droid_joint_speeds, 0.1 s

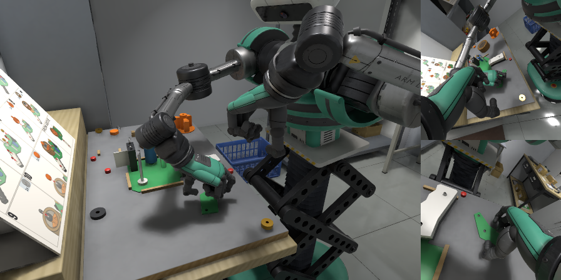R joints 90 -11 -88 52 116 -100 -95, 397 138 32, -4 -12 -99, -96 29 0, 31, tips 16 15 107, 16 79 108, 6 44 74, -10 40 66, -21 39 60. L joints 123 93 -91 123 128 -83 -45, 351 270 212, 1 0 -100, -17 99 0, 24, tips 16 -20 106, 16 -74 108, 6 -43 74, -10 -40 66, -22 -39 60. Torso joints 211. Base. Camera 587 643 440, -33 -84 -43, -93 36 -1

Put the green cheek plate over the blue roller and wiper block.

[-0.09, 0.02, -0.04, -0.01, -0.07, 0.05, -0.06, 0.68, 0.000, 0.000, 0.000, 0.000, 0.000, 0.000, 0.000, 0.000, 0.000, 0.000, 0.000, 0.000, 0.000, 0.000, 0.000, 0.00, -0.01, 0.00, 0.00, 0.00, 0.00, 0.00, 0.75, 0.000, 0.000, 0.000, 0.000, 0.000, 0.000, 0.000, 0.000, 0.000, 0.000, 0.000, 0.000, 0.000, 0.000, 0.000, 0.000, 0.000, 0.000, 0.00]
